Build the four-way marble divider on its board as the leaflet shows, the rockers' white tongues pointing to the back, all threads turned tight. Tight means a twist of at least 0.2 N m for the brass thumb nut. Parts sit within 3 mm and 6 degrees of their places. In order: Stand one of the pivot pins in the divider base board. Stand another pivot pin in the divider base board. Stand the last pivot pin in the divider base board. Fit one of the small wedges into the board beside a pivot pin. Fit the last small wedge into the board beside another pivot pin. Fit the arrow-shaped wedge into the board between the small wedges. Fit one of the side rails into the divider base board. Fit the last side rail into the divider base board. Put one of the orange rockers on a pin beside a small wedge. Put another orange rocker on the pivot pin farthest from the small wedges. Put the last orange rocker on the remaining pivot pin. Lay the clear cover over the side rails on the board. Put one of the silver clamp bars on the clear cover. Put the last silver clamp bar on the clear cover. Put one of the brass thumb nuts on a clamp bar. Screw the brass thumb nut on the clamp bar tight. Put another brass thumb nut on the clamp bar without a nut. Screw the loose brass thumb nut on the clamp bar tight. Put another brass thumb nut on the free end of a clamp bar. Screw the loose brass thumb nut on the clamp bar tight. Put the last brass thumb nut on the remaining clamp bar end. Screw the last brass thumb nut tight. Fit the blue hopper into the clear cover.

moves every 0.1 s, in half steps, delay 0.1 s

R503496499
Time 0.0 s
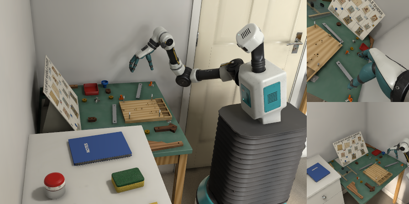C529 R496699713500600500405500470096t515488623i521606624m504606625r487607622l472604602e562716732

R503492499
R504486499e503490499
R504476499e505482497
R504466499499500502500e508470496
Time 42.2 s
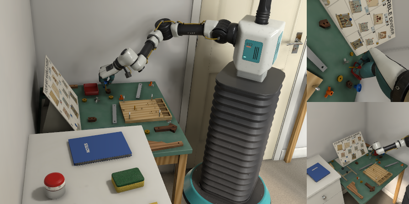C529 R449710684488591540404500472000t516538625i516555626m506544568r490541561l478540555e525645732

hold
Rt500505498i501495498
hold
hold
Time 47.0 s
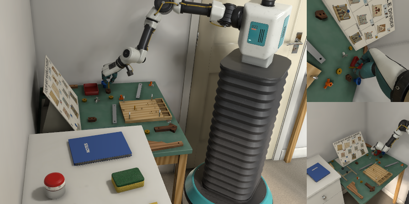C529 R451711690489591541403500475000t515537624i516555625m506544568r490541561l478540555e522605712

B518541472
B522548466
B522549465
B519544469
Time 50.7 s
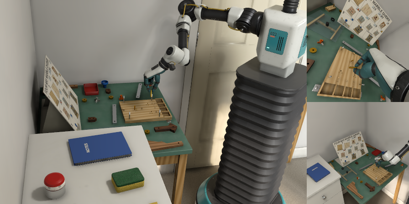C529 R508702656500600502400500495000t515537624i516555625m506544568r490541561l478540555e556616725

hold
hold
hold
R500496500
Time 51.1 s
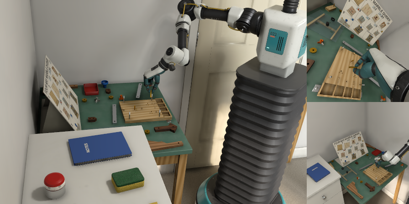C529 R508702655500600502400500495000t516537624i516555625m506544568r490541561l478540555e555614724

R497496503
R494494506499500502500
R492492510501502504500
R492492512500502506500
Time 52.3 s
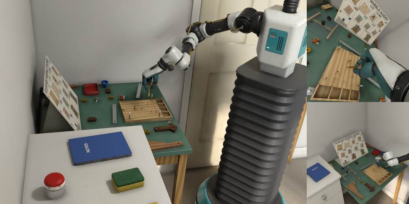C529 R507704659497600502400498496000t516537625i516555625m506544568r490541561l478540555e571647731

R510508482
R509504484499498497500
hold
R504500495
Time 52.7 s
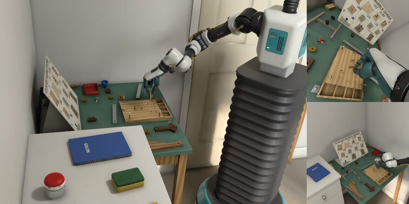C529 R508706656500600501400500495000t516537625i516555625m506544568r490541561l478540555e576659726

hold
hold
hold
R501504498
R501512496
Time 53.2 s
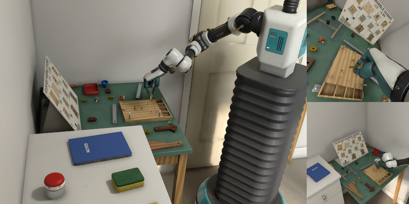C529 R509706656500600501400500495000t516537625i516555625m506544568r490541561l478540555e576659726

R501522496
R501530498
R503546499502500501500
R503560499
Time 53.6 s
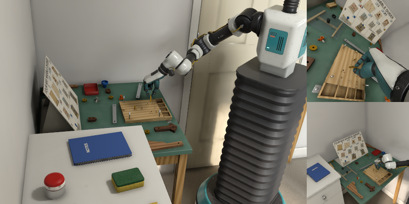C529 R508710655500600501400500495000t516537625i516555625m506544568r490541561l478540555e580665723

R503562497
R503550499502500501500
R503526499
R501508498
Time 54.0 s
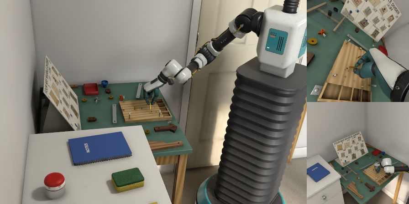C529 R509722656500600502400500495000t516537625i516555625m506544568r490541561l478540555e587675717

hold
hold
hold
R504504501t499505499i500496499
R504510501
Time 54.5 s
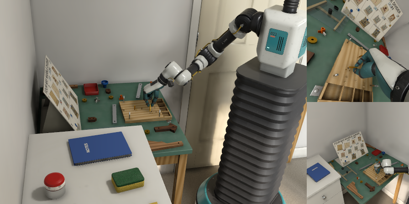C529 R509723655500600503400500495000t516537625i516555625m506544568r490541561l478540555e588676716

R504510501
R503506499
R503504499
R501504498
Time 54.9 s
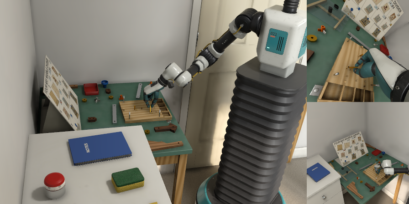C529 R509725656500600503400500495000t515538625i516555626m506544568r490541561l478540555e589677716

R501502496
R502500494
R503498490
R500494487
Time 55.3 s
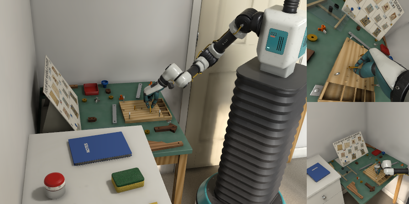C529 R509726656500600503400500495000t514538625i516555626m506544568r490541561l478540555e590677715

R501494485t502504498i501495498
R502496488
R502498488
hold
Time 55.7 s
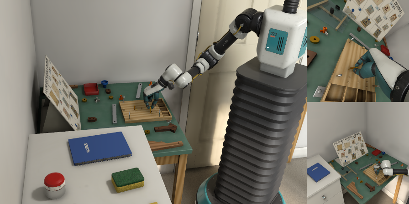C529 R509726653500600503400500495000t515538624i516555625m506544568r490541561l478540555e590679712

R502500494
hold
R501502498
hold
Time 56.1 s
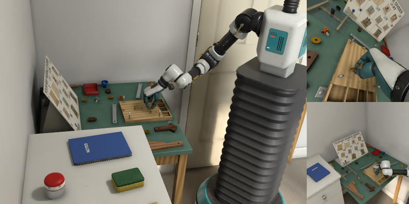C529 R509726652500600503400500495000t515538624i516555625m506544568r490541561l478540555e590680711

R501500498
hold
hold
R502500501
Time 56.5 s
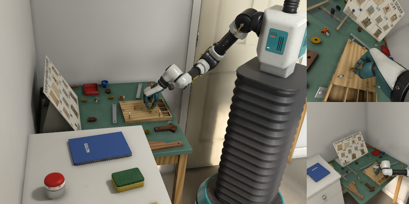C529 R509726652500600503400500495000t515538624i516555625m506544568r490541561l478540555e590680711

R503500503
R503500505
R502500507
R500502506
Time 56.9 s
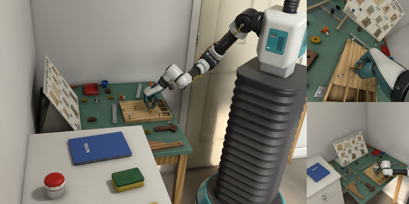C529 R509726653500600503400500495000t515538624i516555625m506544568r490541561l478540555e590679712

R500500506
R501496503
R503490499
R501488496
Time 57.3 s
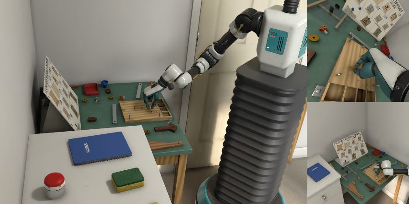C529 R509726655500600503400500495000t515538624i516555625m506544568r490541561l478540555e590678714

R501486498
hold
hold
hold
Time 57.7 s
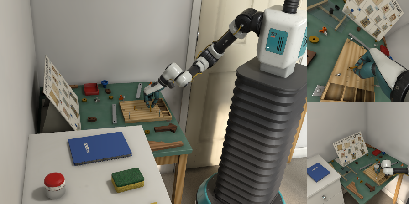C529 R509725654500600503400500495000t516538624i516555625m506544568r490541561l478540555e589678714

R496502501
R493506502
R493508502
R498504499
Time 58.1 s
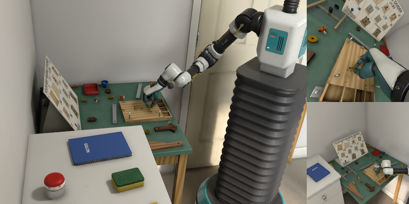C529 R508726655500600503400500495000t516538624i516555625m506544568r490541561l478540555e589678714

R501504498
R503504499
hold
R501500496
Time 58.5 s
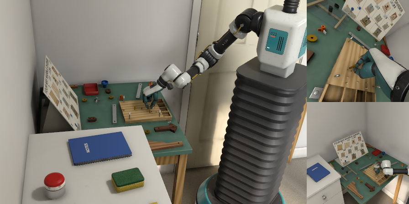C529 R508727655500600503400500495000t516540623i517552625m506544568r490541561l478540555e589678713

R502496492t499502500
R506494489t499501501i500499501m500500506r500499505l500499505
R506494489t499502501i500498501
R506496489t500503500
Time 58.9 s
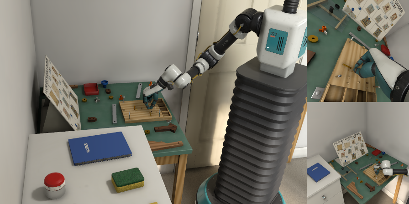C529 R508727654500600503400500495000t515540624i516553626m506543572r490540564l478539558e590679712

R505498491t501504499i501495499m500500501l501500500
R504498493t501506498i501494498m500500497r500501498l501500498
Ri501494498r500500497l501500497
Rm500500497r500500497
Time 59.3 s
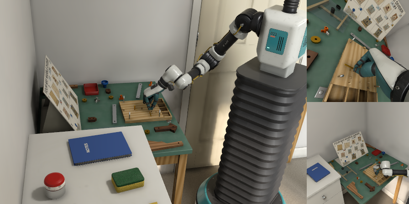C529 R509727653500600503400500495000t515541624i517552626m506544572r490541565l479539558e591680711

Rm500500497r500500497l500500498
R501488498r500501498l500501498
R503476499t500505498m500500498
R503462499i501495498r500501499
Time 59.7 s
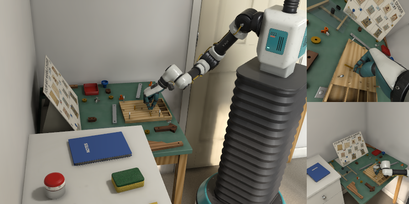C529 R509726652500600503400500495000t515541624i517552626m506544569r490541561l479540556e591680711

R503454499t500504498
R501454498i501496499
R501460498
R501476498
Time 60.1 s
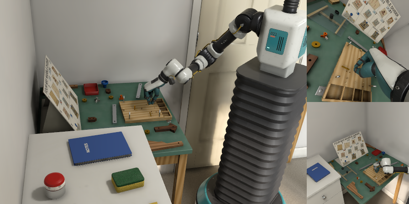C529 R509718652500600503400500495000t515541624i517552626m506544568r490541561l479540555e587676714

hold
R503496499
hold
hold
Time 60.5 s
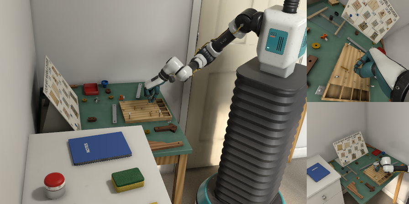C529 R509716653500600503400500495000t515540624i517551626m506544568r490541561l479540555e586675715

Rt500503499i500499499
Rt500492502i499512503m500500501
Rt499472503i497530503m500500502r500500501
Rt499460501i498549499m500500505r500500502l500500502
Rt501459498m500500505r499500503l500499503
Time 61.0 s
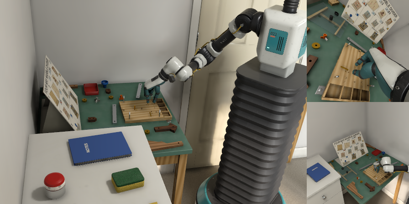C529 R509716653500600503400500495018t514523627i516569629m506544570r490541561l479540555e586675715

Rt501472496i500529494m500500502r499500503l500499504
Rt501485497m500500501r500500502
Rm500500501r500500502
Ri500506498r500499501
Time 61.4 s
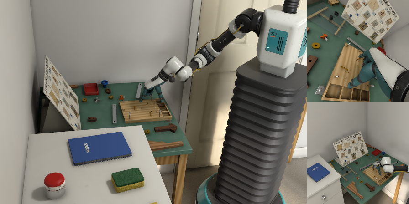C529 R509716653500600503400500495069t515489623i515601625m506543574r490541565l478539559e585675715

R501496498t500510501i500490500r500499501
R501494498t500516501i500488501
R501492498t500515498i500488498
Rt500512492i500489488
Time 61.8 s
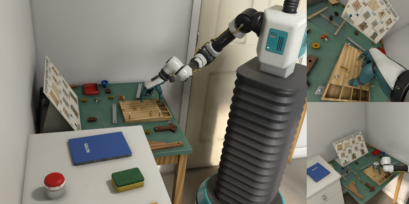C529 R509715653500600503400500495052t515500624i515592626m506543574r490540566l478539560e585675715

Rt501512484i501488482
Rt500510486i501490486
Rt500512490i501491493
Rt501511496i501490499
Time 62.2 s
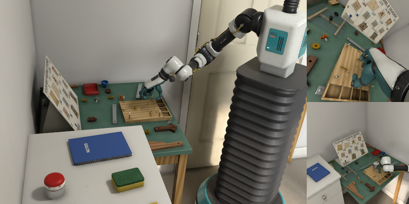C529 R509715653500600503400500495030t516515609i516577608m506543574r490540566l478539560e585674716

Rt501509499i501488500
Rt501509500i500495500 B500499502
Rt501506500i501495500 B502496511
Rt501505500 B506490527
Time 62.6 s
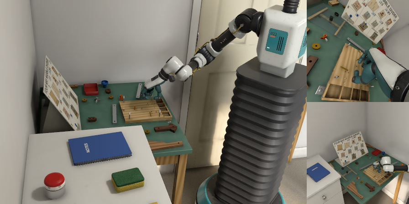C529 R509715652500600503400500494013t517527607i517566608m506543574r490540566l478539560e585674715

Rt500496499i501498499 B510484544
Rt499495500i500498500 B513479557
Rt500502500i500499500 B516476566
Rt500504500 B517475572
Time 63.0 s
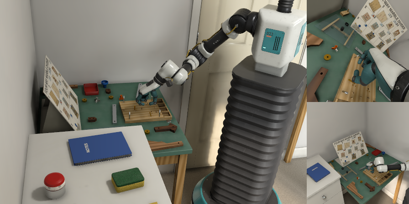C529 R502715633499600502402500481012t517526607i518563608m506543574r490540566l478539560e571674707

Rt501505500 B516475571
Rt500500499i500498499m500500499l501500499 B514477564
Rt500499500i499500500m499500500l501500500 B513481555
Rt500500499i500498499m500500499 B510486541
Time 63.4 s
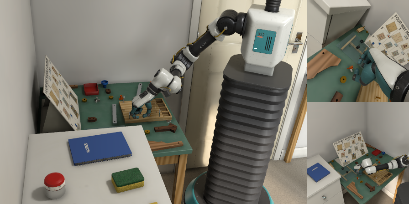C529 R496715603499600503407500462007t517530606i518562607m506543574r490540566l479539559e550675690

Rt500502499m500500498r500500498l500500498 B505492524
Rt500501500i500501500m500500501r500500501l500500501
Ri500501501m500500501r500500501l500500501
Rt500500501r500500501l500500501
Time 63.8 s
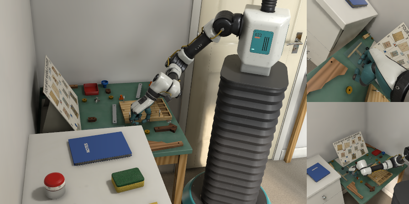C529 R496715594499600503410500457006t517531606i518562607m506543574r490540566l479539559e543675681

hold
hold
hold
hold
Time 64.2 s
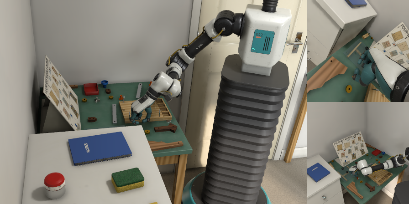C529 R496715594499600502410500457006t517531607i518562608m506543574r490540566l479539560e542674681

hold
hold
R473498491498476499500
R445498482495454496500
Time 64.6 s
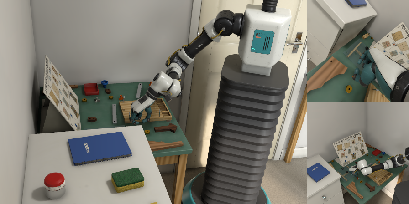C529 R496715594499600502410500456006t517531607i518562608m506543574r490540566l479539560e542674681

R427498478494440494500
R426498476494438494500
R428496476494440494500
R435492481493446496500
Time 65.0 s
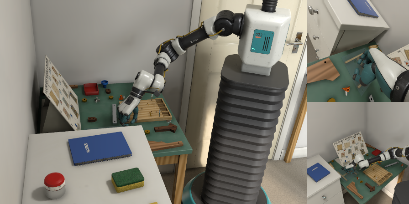C529 R482716590502600499435501424006t517531607i518562608m506543574r490540566l479539560e529660684

R439492487495450496500
R442494492495452496500
R466496508496448492500
R502498539496440492500
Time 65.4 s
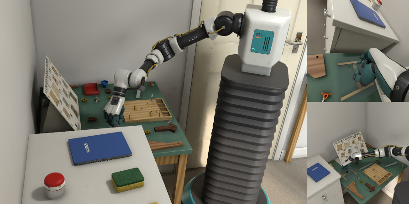C529 R470715588507600498464500407006t517531607i518562608m506543574r490540566l479539560e524655676

R533496566498432493500
R551496582499424491500
R562496587500416487500
R566496587502412486500
